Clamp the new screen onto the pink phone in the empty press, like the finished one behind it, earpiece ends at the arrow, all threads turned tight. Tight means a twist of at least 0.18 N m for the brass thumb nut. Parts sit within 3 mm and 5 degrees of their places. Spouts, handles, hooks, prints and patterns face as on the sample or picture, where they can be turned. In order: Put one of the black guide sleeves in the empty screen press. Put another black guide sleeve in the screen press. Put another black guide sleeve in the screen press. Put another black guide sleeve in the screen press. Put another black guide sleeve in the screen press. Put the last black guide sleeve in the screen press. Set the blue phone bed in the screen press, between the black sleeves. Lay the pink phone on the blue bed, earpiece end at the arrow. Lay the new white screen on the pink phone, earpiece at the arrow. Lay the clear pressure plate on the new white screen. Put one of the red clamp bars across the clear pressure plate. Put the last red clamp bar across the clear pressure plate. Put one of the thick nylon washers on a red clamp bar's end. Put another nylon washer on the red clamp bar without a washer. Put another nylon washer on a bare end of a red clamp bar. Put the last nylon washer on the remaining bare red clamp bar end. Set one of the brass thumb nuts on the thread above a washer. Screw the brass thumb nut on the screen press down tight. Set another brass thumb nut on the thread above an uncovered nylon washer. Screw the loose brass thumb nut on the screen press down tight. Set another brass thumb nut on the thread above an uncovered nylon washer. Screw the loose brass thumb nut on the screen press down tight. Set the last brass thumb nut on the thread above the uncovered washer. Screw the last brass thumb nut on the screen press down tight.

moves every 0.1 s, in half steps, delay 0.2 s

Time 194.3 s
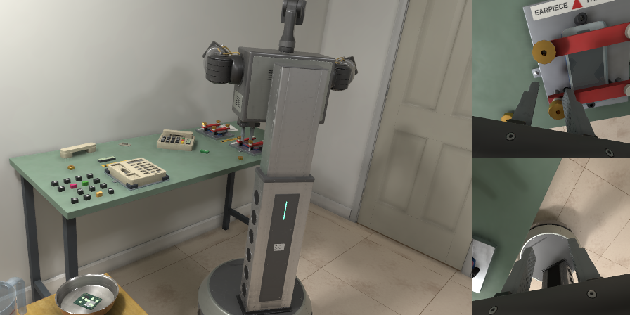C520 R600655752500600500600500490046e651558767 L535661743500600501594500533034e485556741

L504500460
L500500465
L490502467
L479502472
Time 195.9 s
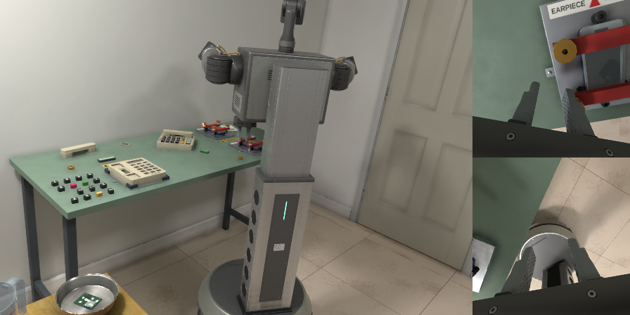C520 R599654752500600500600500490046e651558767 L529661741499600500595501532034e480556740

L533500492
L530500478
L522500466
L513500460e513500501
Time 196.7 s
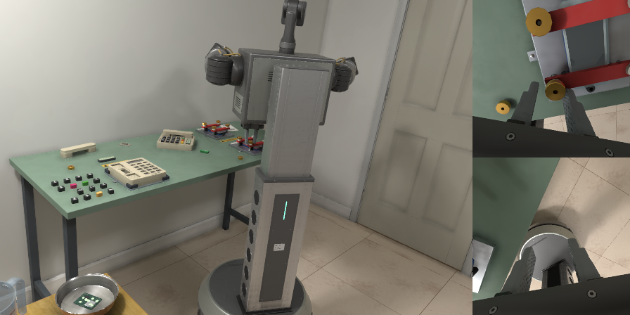C520 R600655752500600500600500490046e651558767 L538661736501600501595499532035e487557741

L463502482
L458502496
L466502511
L475500523
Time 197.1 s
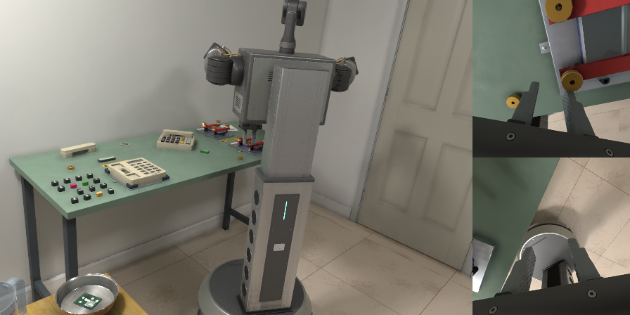C520 R600654751500600500600500490046e651558767 L533661732501600500595499531034e483557740

L483500531
L492502533
R502500500 L497500532
L500500533
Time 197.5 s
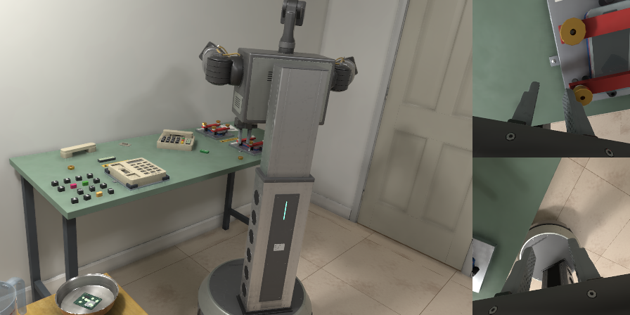C520 R600654752500600500600500490046e651558767 L529661736500600499595500532033e480556740

R500500500 L501500531
L505500530
L516500525
R500500500 L529500516
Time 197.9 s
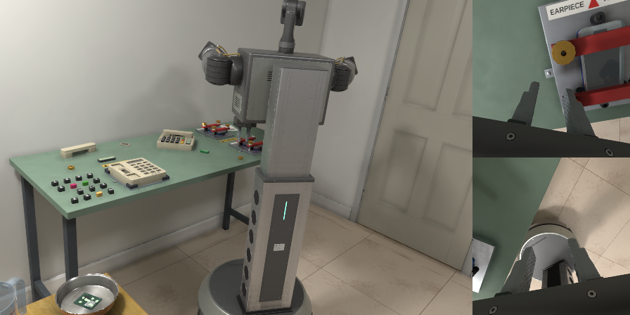C520 R600655752500600500600500490046e651558767 L529661742500600500595500532034e479556740

L538500503
L539500492
L532500478
L523500469
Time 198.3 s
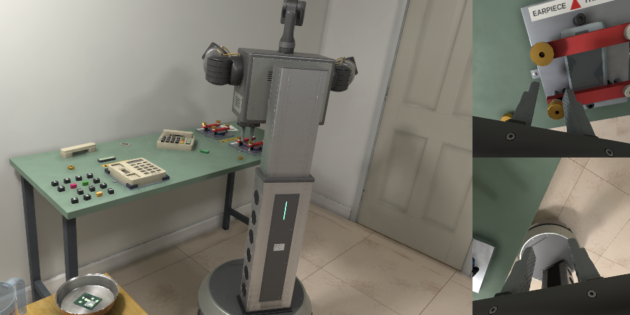C520 R600655752500600500600500490046e651558767 L535661743500600500595500532034e485557741

L512500474
L503500489
hold
hold
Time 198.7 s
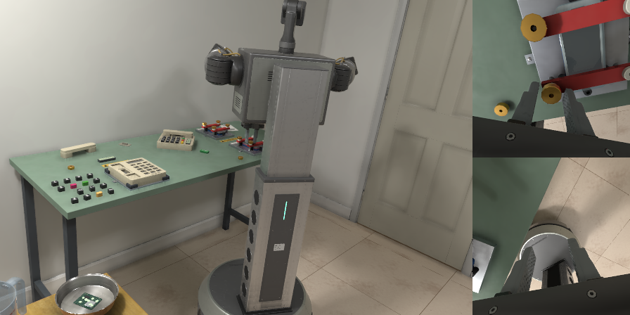C520 R600655752500600500600500490046e651558767 L538661739500600500595500532034e488558741

hold
L500500500500484500504
L500500500500472500483
L500500500500476500500
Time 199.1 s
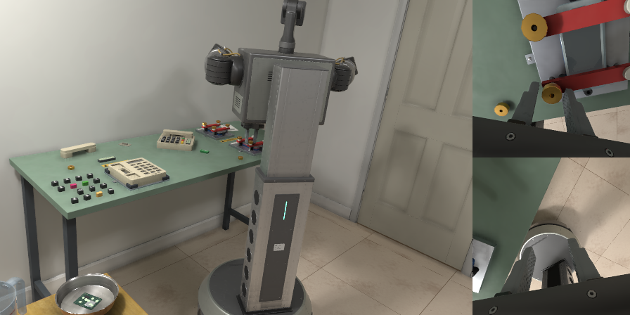C520 R600655752500600500600500490046e651558767 L538661739500600500594500535034e488558741

hold
hold
L498500499500506500500e502492501
L498500499500538500500e508484500
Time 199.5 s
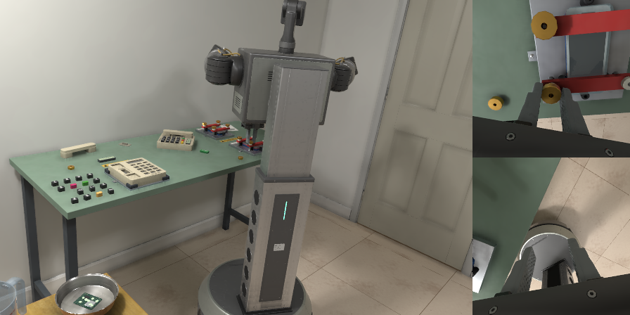C520 R600655752500600500600500490046e651558767 L538661739500600500589500545025e487559741

L498500499500572500500
L498500499500594500500
L498500499500598500500
L498500499500600500500e502500500
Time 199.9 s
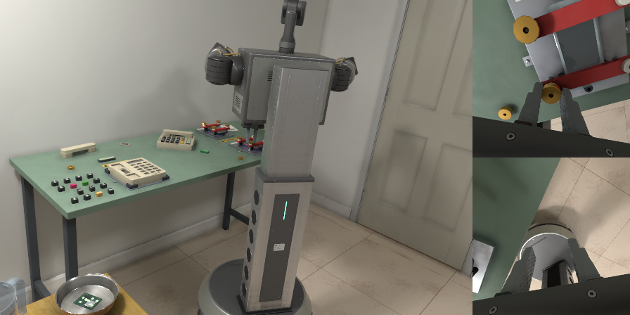C520 R600655752500600500600500490046e651558767 L538661739500600500600500507025e489556741

L498500499500600500500
L498500499500600500500
L498500499500600500500e500500500
L498500499500600500500
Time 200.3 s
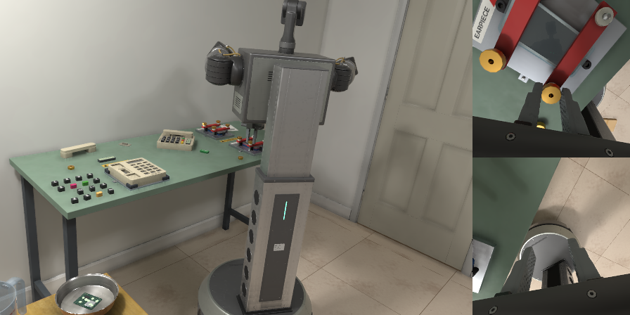C520 R600655752500600500600500490046e651558767 L539661739500600500582500443025e490554741

L500500500500488500500e500500500
hold
L500500500
hold
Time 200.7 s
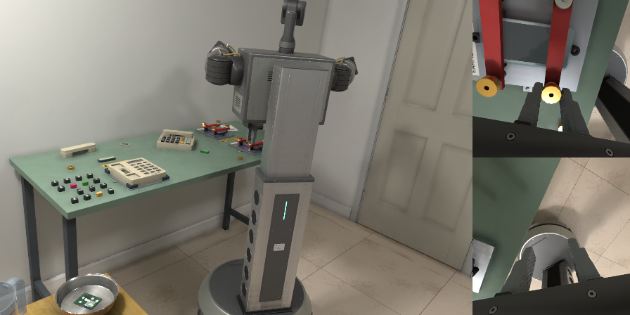C520 R600655752500600500600500490046e651558767 L538661739500600500574500432025e490555741

hold
L500500500500518500500
L500500500500536500500e498508500
L500500500500540500500e494512499
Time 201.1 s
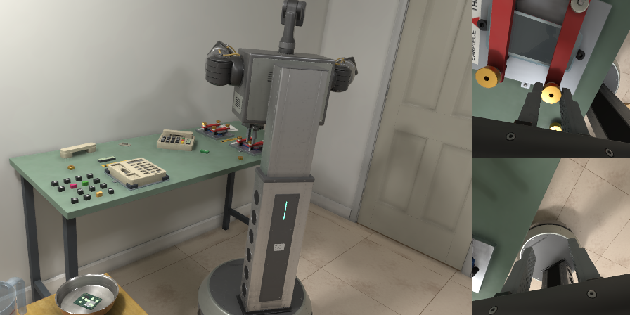C520 R600655752500600500600500490046e651558767 L539661739500600500573500431025e490554741

L500500500500530500500
L500500500500516500500
hold
hold
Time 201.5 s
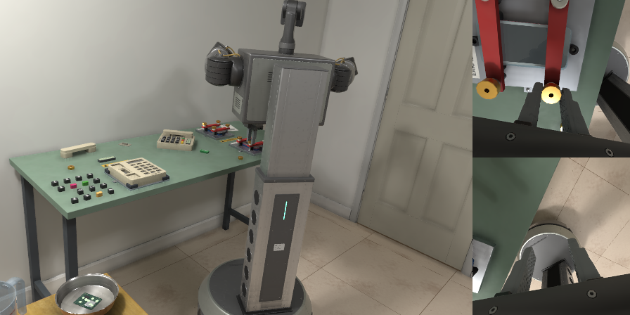C520 R600655752500600500600500490046e651558767 L539661739500600500558500419025e489556741

hold
L500500500500504500511
hold
hold
hold
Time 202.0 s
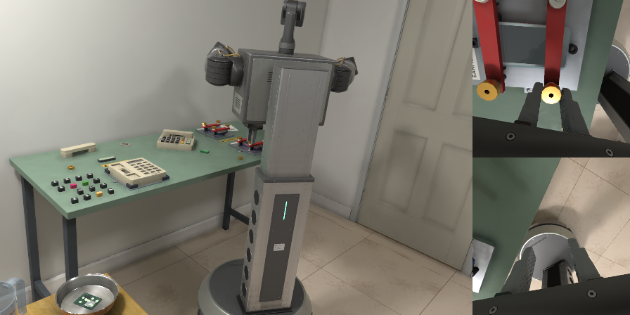C520 R600655752500600500600500490046e651558767 L539661739500600500557500418035e489556741

hold
hold
R491500496500496500500 L498490500
R479500489500492500500 L496478499502498501500
R450500471500480500500 L481468497502492501500
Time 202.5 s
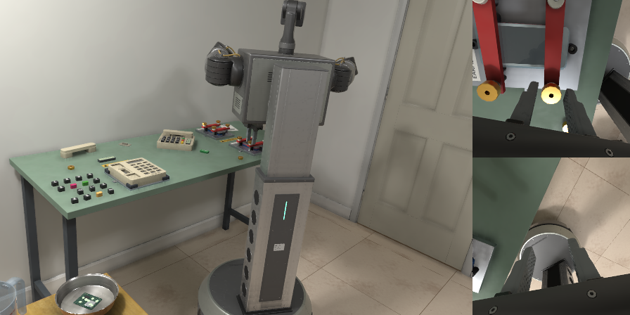C520 R599655752500600500600500491046e651558767 L539661739500600500556500417036e489555741

R419498454500468500500 L458466490500482500500
R393498442500458500500 L418476483500466498500
R379498437500454500500e335502522 L384490473500452498500
R372500433500450500500 L364498466500444500500
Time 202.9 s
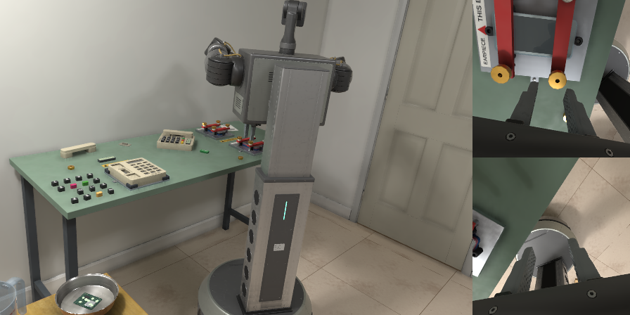C520 R586655744500600500599500510046e632560772 L531655738500600501566501425036e481550740

R374500432500450500500 L360500460500440500500
R377500429500450500500e331490474 L360500458500438500500e361500448
R377500429500450500500e336478460 L361500456498436500510e360492436
R376504432500450500500e351488448 L361500454498438500500e361496421
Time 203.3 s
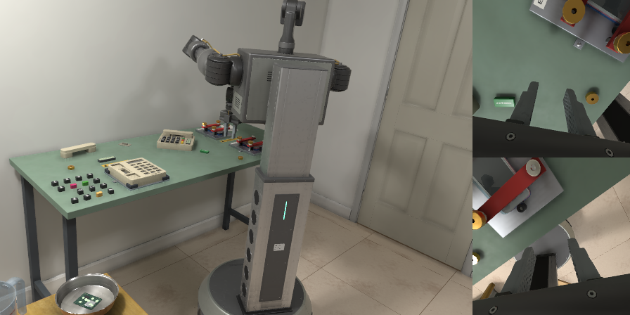C520 R560655731500600500590500543046e597560771 L504655731500600501590500457036e453550732

R376514432500452502500e367510444 L362500452500438500500e358518401
R386534438500456502500 L364500449500438500500e360524382
R400550444500460502500 L365500447500438500500e367532364
R433544463500472500500 L369498444500440502500e383522354
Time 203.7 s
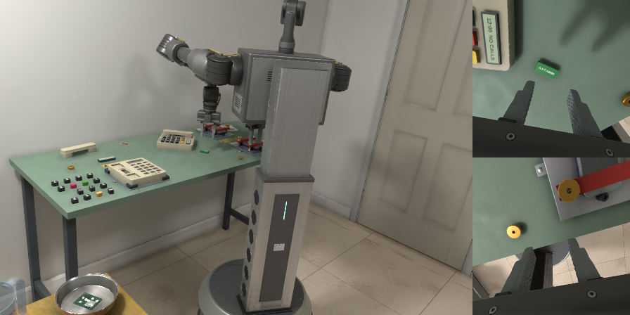C520 R536658718500600500571500570046e569560759 L476655721500600501600500499046e425553713

R462532479498484500500 L370500441500438502500e400510345
R486516493 L370498440500438500500
R498506499500498502500 L374500439498438500500e434512333
L375500434498438500500e450526331
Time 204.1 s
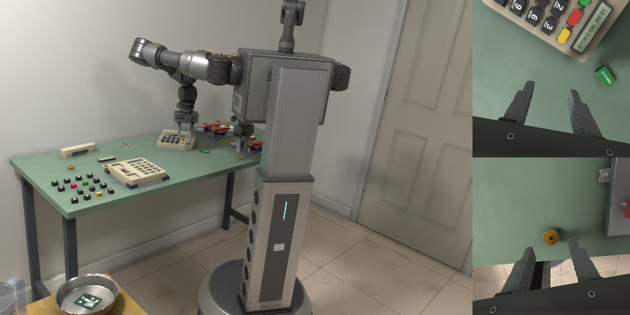C520 R526665712501600499561500580046e560566753 L450655710500600501591499541046e404555682

L374500432500438502500e470522338
R500498502 L374500430500438502500
L377500427500438500500
L380498425500438500500
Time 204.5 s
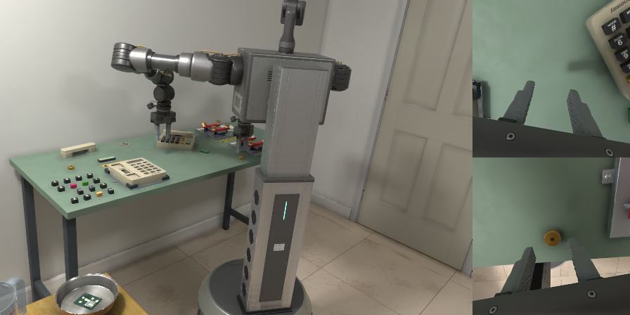C520 R526665712500600500560500580046e560566753 L424655696500600501566499575046e397559649

L382500422500438502500
L381500418499438502500
L383500418498438500500
L385500417500438500500
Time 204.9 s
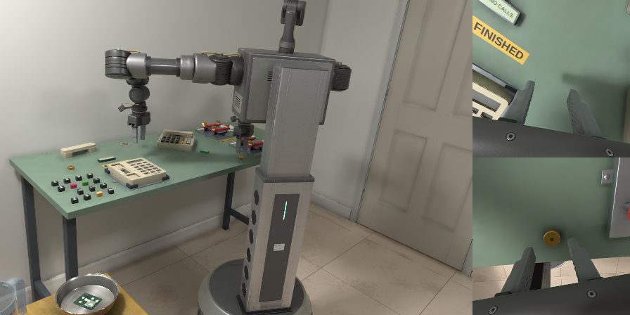C520 R526665712500600500560500580046e560566753 L400655681500600501528499596046e399562625

L384500415500438502500
L385500411500438502500
L387500409498438500500
L388504406498438500500
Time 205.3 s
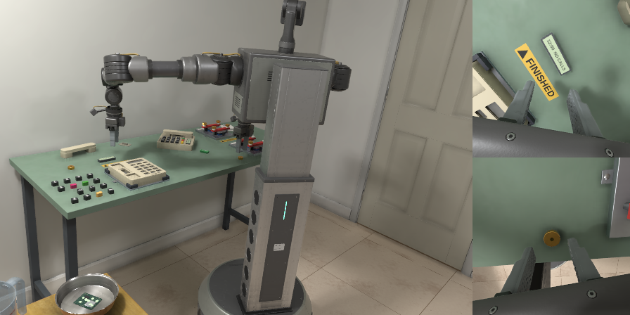C520 R526665712500600500560500580046e560566753 L378655663500600501486499599046e403563613

L391512408499440502500
L399534410499442502500
L412550419499450502500
L435546444499464502500
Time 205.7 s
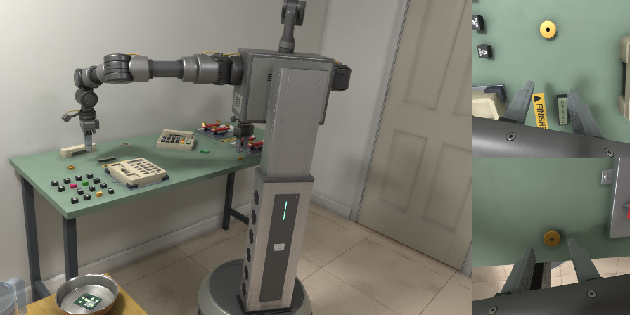C520 R526665712500600500560500580046e560566753 L356658644501600501446500584046e403563614

L459530469499480502500
L483514490
hold
hold
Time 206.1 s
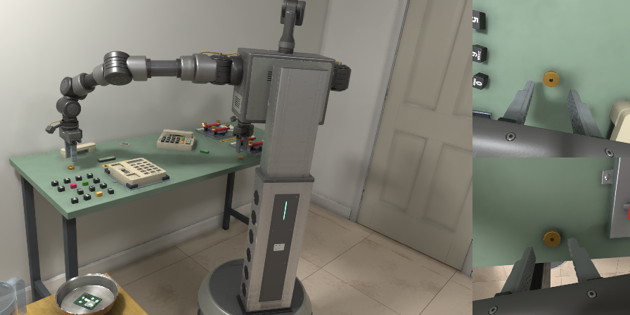C520 R526665712500600500560500580046e560566753 L347665636500600500432500574046e400564622

hold
hold
hold
L502500501
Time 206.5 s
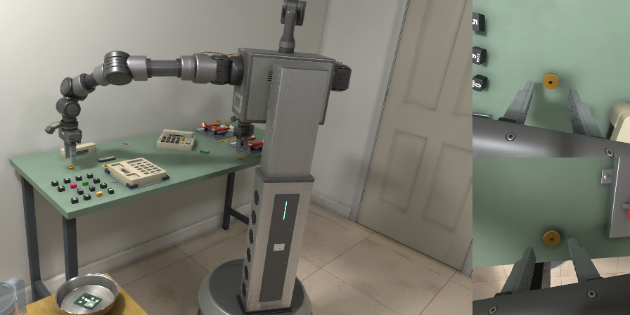C520 R526665712500600500560500580046e560566753 L347665636500600500433500574046e400564622

L502500501
hold
L500500502
hold
hold
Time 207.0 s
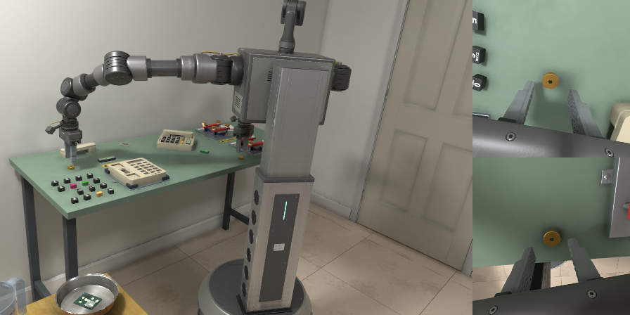C520 R526665712500600500560500580046e560566753 L347665636500600500433500574046e400564622

hold
R500508500e505514503
R500520502e509530504
R500530502e514544505
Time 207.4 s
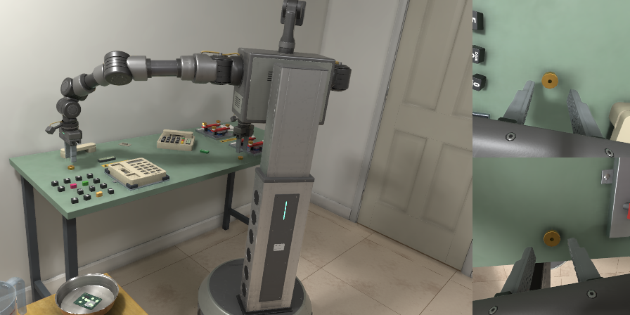C520 R526665712500600500560500580046e560567753 L347665636500600500433500574046e400564622

R500532502500498500500e511542501
R500532500
R500528500
R500520500
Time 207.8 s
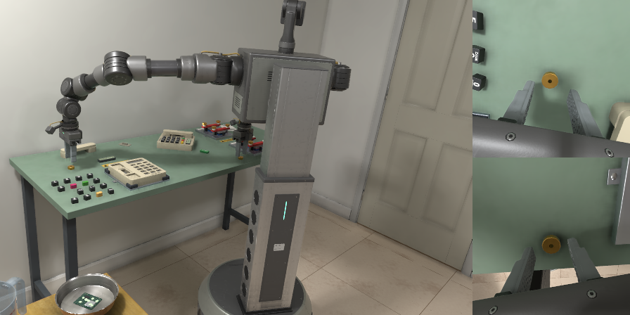C520 R526671713500600500560500580046e562575753 L347665636500600500433500574046e400564622

R500512500500500500471
R500506500
hold
R502502500
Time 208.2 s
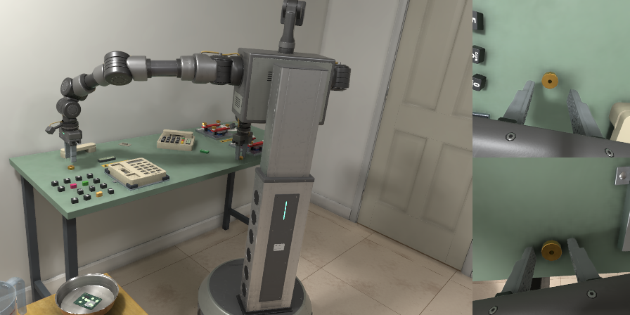C520 R526674713500600500560500580030e562577752 L347665636500600500433500574046e400564622

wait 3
R500500500500500500490
hold
hold
R502494500
R502482501
R503454505500496500500
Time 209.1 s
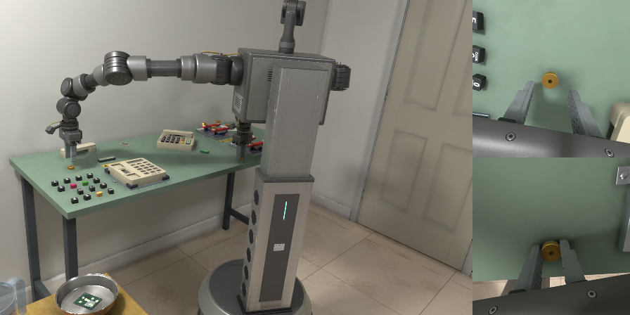C520 R526674713500600500560500580025e562577752 L347665636500600500433500574046e400564622

R509430512500490500500
R526416537500466500500
R547418567500440500500
R567442595500416500500
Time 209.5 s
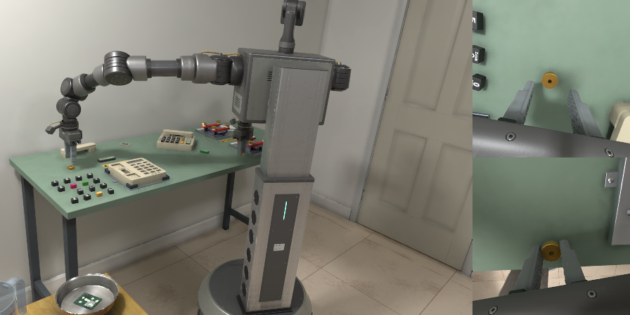C520 R527664714500600500555500583025e565567756 L347665636500600500433500574046e400564622

R579468612498400500500
R584488621498392500500
R584496621500392500500e617460539
R577506613502398500500
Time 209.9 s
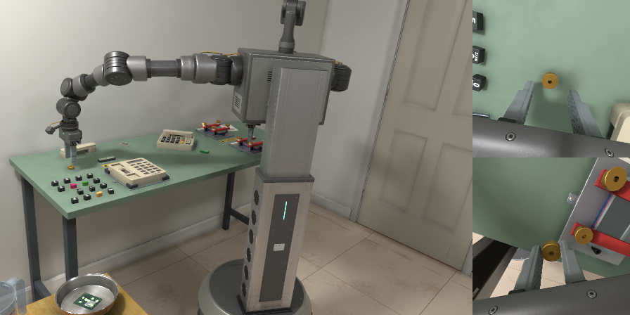C520 R541654733500600500500500600025e586555767 L347665636500600500433500574046e400564622

R568512599502410500500
R548520569500434500500
R529520540500462500500
R512516516500484500500
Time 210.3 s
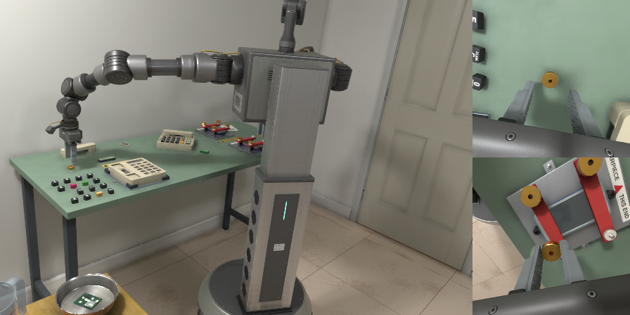C520 R555655755500600500439500579025e604552771 L347665636500600500433500574046e400563623

R503506505
hold
hold
R500500500500498500500
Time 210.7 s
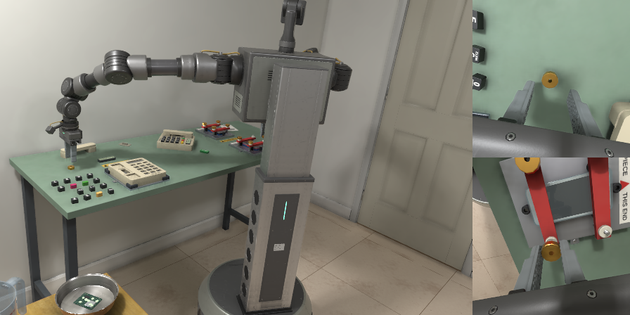C520 R557658758500600500430500572025e605553772 L347665636500600500433500574046e400563623

hold
hold
hold
R501502498
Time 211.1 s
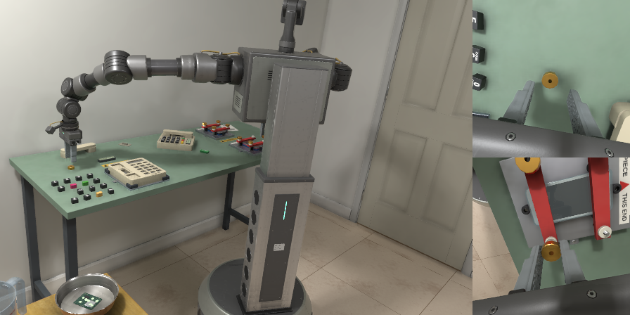C520 R557658758500600500429500571025e605553772 L347665636500600500433500574046e400563623

R501506498
R501508498
R500510500
R500510500
R500510500
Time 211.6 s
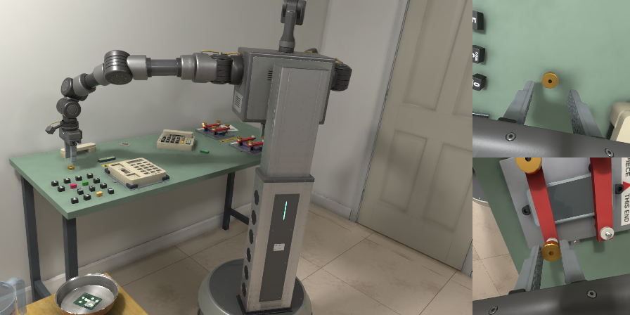C520 R558659758500600500429500571025e605554772 L347665636500600500433500574046e400563623

hold
hold
R500504500500550500500
R500504500500598500500
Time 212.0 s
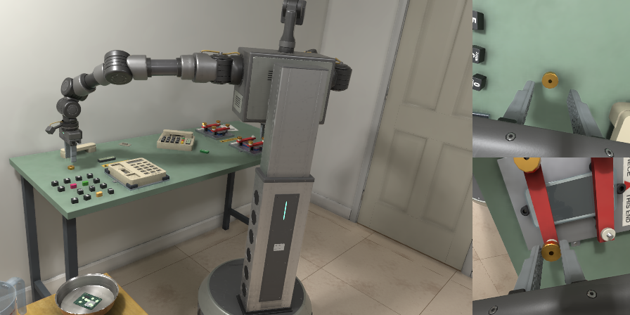C520 R558660758500600500430500571025e605555772 L347665636500600500433500574046e400563623

R500504500500626500500
R500504500500630500500e511522501 Le500500498
R501504498500632500500
R501504498500622500510
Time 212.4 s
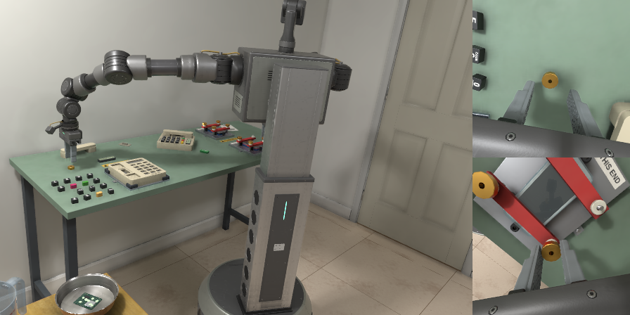C520 R557660758500600500496500600025e607559772 L347665636500600500433500574046e400563623

R501504498500580500509
R501504498500534500500
hold
hold
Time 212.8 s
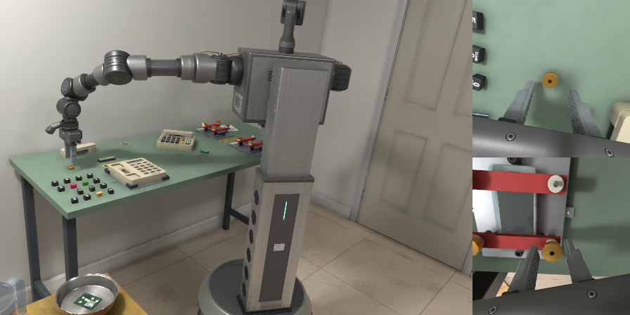C520 R558661758500600500551500586034e608562772 L347665636500600500433500574046e400563623

R503500503
R504500509
R496498516
R486498520
R485500524500502500500
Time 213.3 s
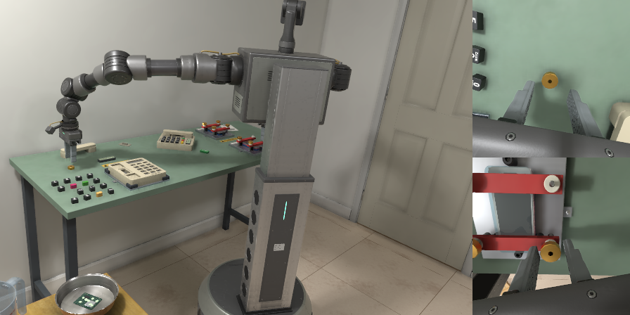C520 R558661759500600500552500586034e609562772 L347665636500600500433500574046e400563623

R491500531
R504500534
R518500533
R529500524
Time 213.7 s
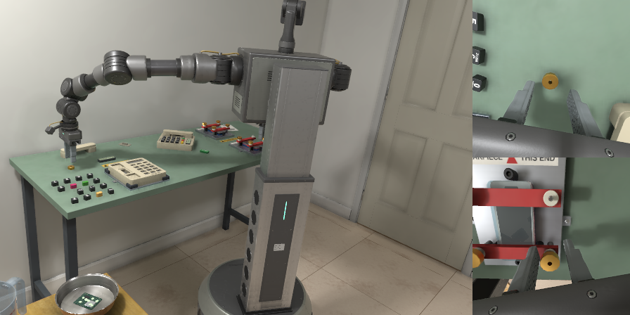C520 R555661763500600499552501585034e608562772 L347665636500600500433500574046e400563622

R533500510
R534500498
R535500485
R533500475
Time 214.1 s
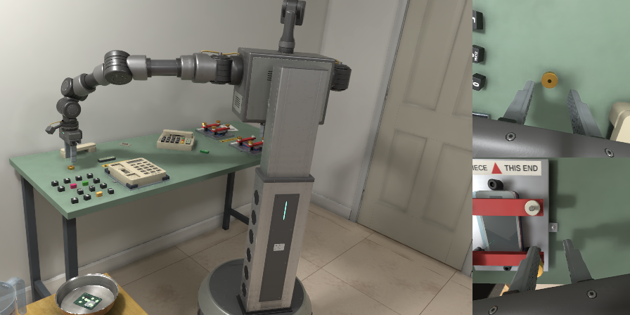C520 R559661768499600501553500585033e613561773 L347665637500600500433500574046e400563623

R526500471
R515500469
R506500466
R493500463e490498500
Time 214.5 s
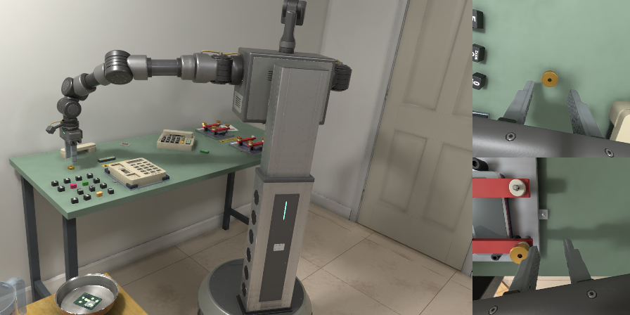C520 R565661765500600501553499585033e617561773 L347665637500600500433500574046e400563623

R479500466
R472500478
R467500490
R464500505
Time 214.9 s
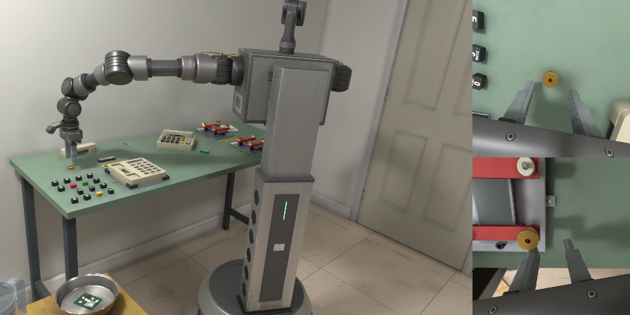C520 R565661759501600500552500585034e614561773 L347665636500600500433500574046e400564622

R467498516
R472498521
R477500522
R484500527
